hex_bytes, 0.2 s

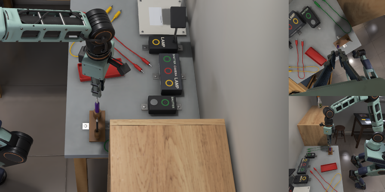R -39 1190 753, 0 100 0, -29 0 -96, 13. Camera 1356, 7 85 52, 100 -8 0

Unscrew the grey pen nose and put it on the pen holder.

86D6E77CE800800800FFF
